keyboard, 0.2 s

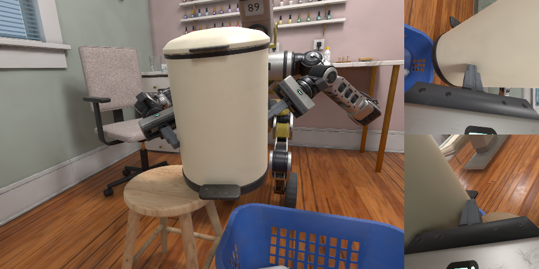R -80 182 580, 50 40 -77, -86 29 -41, 0. L 180 132 641, -83 49 -27, -56 -76 34, 0. Camera 790, -1 27 96, 100 4 0

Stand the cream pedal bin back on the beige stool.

R> a24 r1 w1 k6 e2 j1 L> a19 f5 s1 k6 e2 j1
